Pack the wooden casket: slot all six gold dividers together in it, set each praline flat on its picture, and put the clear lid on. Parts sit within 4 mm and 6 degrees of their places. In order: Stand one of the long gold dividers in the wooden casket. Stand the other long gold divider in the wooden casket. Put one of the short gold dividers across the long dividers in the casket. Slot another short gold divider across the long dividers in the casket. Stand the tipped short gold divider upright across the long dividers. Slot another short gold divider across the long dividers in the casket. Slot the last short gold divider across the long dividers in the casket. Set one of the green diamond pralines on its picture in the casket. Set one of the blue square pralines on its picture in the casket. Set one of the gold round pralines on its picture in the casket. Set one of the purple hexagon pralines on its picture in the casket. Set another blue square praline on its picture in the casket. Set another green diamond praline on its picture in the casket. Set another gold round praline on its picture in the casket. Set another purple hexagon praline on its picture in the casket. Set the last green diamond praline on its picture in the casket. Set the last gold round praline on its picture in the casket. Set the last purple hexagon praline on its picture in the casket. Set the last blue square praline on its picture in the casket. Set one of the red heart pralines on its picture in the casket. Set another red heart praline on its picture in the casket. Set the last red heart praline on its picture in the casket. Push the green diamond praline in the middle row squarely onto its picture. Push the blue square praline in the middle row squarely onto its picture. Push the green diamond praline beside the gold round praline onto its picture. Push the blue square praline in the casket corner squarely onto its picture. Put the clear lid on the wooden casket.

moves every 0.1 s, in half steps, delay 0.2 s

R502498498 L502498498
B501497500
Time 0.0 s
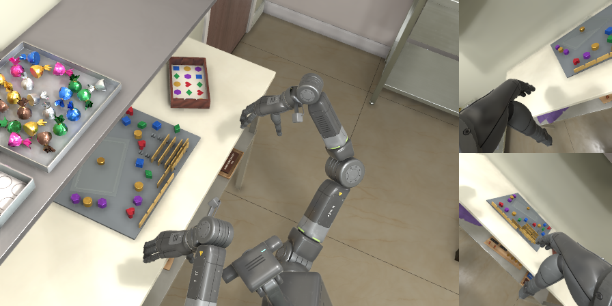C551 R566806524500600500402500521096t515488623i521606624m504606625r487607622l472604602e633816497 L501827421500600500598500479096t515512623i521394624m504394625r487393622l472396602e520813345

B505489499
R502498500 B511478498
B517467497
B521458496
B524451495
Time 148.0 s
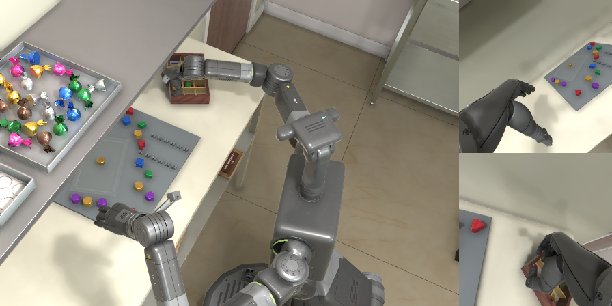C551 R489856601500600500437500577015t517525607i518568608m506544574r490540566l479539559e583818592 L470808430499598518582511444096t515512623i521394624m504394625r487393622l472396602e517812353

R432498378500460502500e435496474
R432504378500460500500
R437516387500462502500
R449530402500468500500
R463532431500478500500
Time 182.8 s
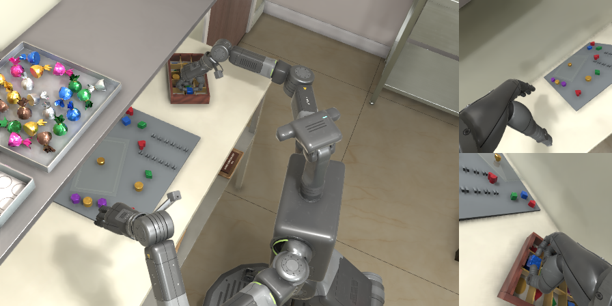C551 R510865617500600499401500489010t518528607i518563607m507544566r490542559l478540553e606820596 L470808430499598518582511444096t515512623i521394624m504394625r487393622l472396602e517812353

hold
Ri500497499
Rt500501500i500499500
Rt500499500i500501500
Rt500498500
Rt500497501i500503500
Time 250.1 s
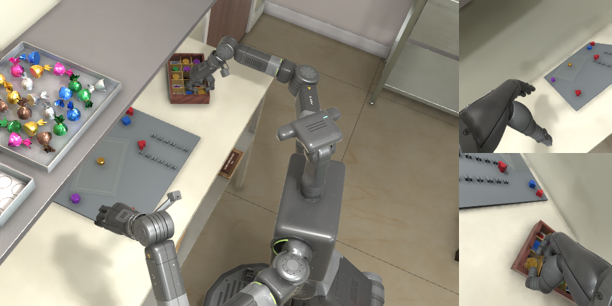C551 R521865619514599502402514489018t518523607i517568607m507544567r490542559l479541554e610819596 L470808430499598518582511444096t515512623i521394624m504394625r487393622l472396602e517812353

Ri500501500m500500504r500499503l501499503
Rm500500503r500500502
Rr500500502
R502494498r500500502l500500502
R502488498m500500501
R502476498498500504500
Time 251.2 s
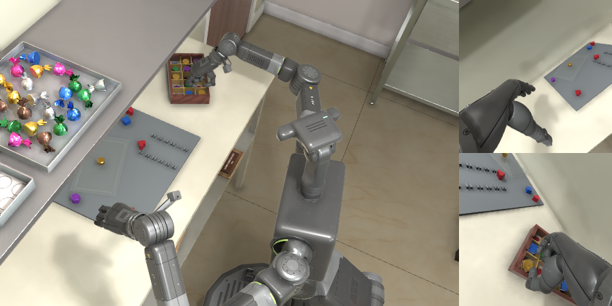C551 R521856619506600500401506489019t517523607i517570608m507543574r490540566l479539560e614817596 L470808430499598518582511444096t515512623i521394624m504394625r487393622l472396602e517812353

hold
hold
hold
hold
hold
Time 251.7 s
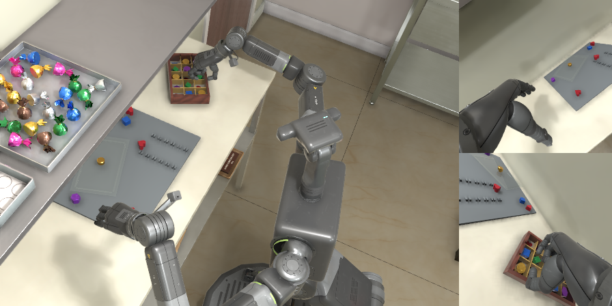C551 R521850619500600500401500489019t517523607i517570608m507543574r490540566l479539560e615817596 L470808430499598518582511444096t515512623i521394624m504394625r487393622l472396602e517812353

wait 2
B504503500
B514509500
R498498496 B527517500
B534522500
B534522500
B524516500
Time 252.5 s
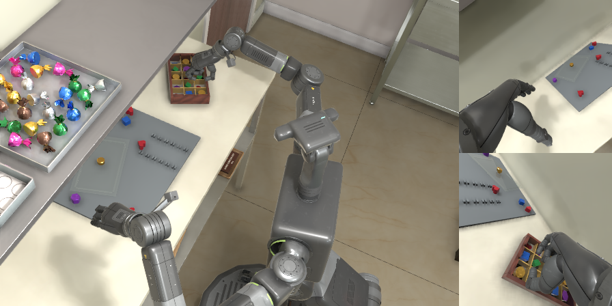C551 R515850616500600499401500490019t517523607i517570608m507543574r490540566l479539560e605817592 L463807428498598518582512444096t515512623i521394624m504394625r487393622l472396602e507812349

hold
hold
hold
hold
hold
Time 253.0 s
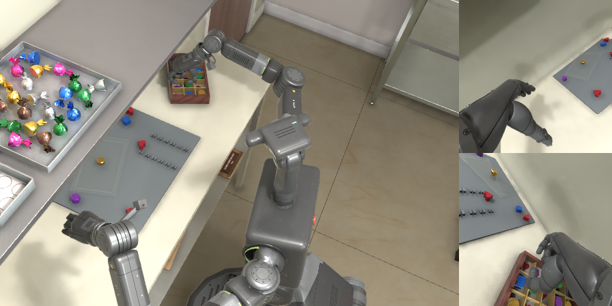C551 R505850613500600500401500490019t517523607i517570608m507543574r490540566l479539560e599817590 L454807424498598518582512444096t515512623i521394624m504394625r487393622l472396602e500812347

hold
hold
hold
hold
hold
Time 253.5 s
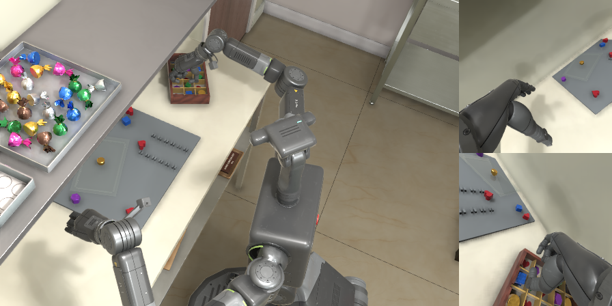C551 R504851613501600500401500489019t517523607i517570608m507543574r490540566l479539560e598817590 L452808425499598518582511444096t515512623i521394624m504394625r487393622l472396602e500812347

hold
R493498485
R483496469500502500500
R464496441500504500500
R448496417500506500500
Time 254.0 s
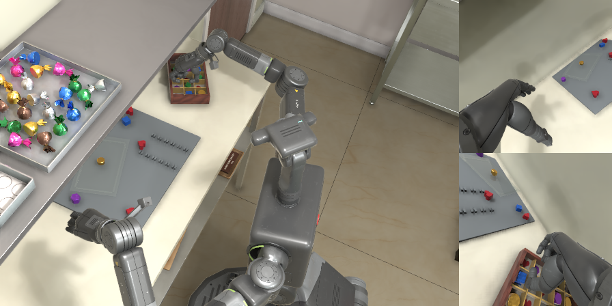C551 R503850611500600499401500490019t517523607i517570608m507543574r490540566l479539560e598817590 L453808425499598518582511444096t515512623i521394624m504394625r487393622l472396602e500812347

R432498392500508500500
R422498377500510500500
R418496371500510500500
R418496371500510502500e417504494
R420496373500510502500e409502489
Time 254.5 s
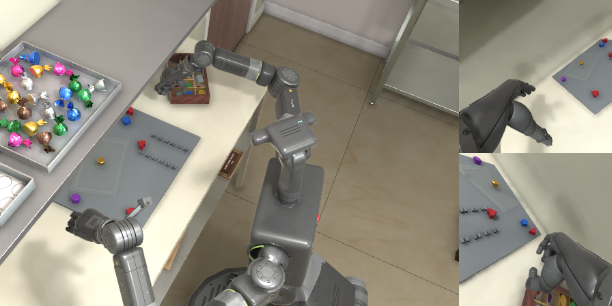C551 R488851588501600499400501496019t517523607i517570608m507543574r490540566l479539560e586819590 L453808425499598518582511444096t515512623i521394624m504394625r487393622l472396602e500812347

R420498373500510502500e400502481
R422498375500510500500e391504472
R420496375500510500500e384500461
R420498373500510500500e383498451
R420498373500510502500
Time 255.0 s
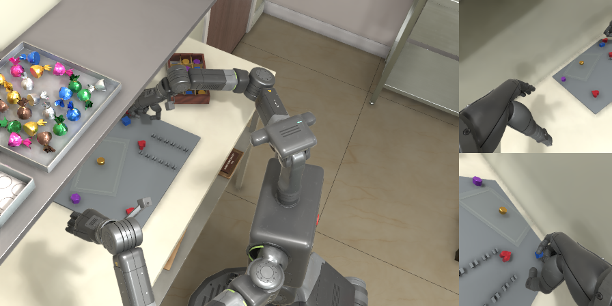C551 R468850558500600500400500504019t517523607i517570608m507543574r490540566l479539560e561820585 L453808425499598518582511444096t515512623i521394624m504394625r487393622l472396602e500812347

R420498373500510502500
R420498375500510500500
R420498375500510500500e393488406
R422500375500510500500e400486397
R422506375500510502500e409490388
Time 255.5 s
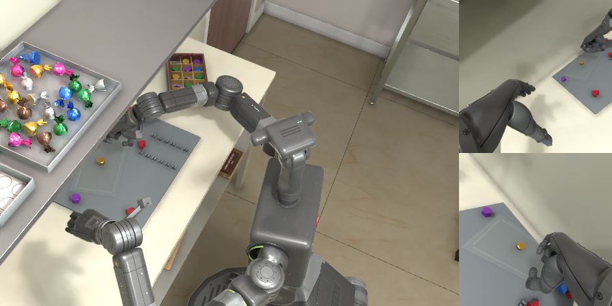C551 R447850526501600500401501513019t517523607i517570608m507543574r490540566l479539560e532818566 L453808424499598518582511444096t515512623i521394624m504394625r487393622l472396602e500812347

R422520377500508502500e418500377
R427540386500508502500e434510378
R437556402500508502500
R457556430500506502500
R474538458
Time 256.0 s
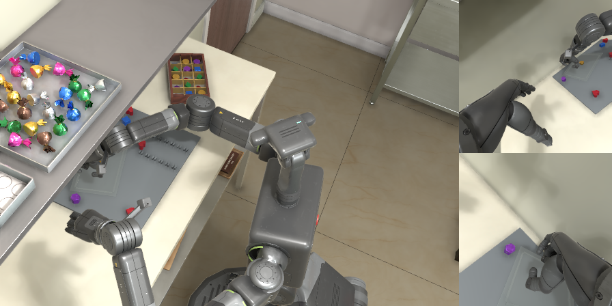C551 R427858494501600500402501521019t517523607i517570608m507543574r490540566l479539560e514819537 L453808424499598518582511444096t515512623i521394624m504394625r487393622l472396602e500812347

R488518483500502502500
R498506496
hold
hold
hold
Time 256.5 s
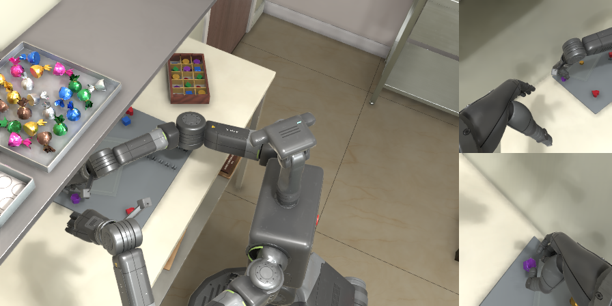C551 R423863488500600500403500523019t517523607i517570608m507543574r490540566l479539560e511821529 L453808424499598518582511444096t515512623i521394624m504394625r487393622l472396602e500812347

hold
hold
R503496506
hold
hold
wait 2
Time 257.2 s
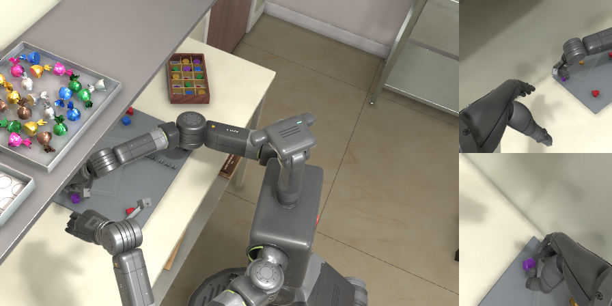C551 R423863489500600500403500523019t517523607i517570608m507543574r490540566l479539560e512821530 L453808424499598518582511444096t515512623i521394624m504394625r487393622l472396602e500812347

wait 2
R504508502
R504518502
R504524502500502500500
R502522502
R504518500
R504512500
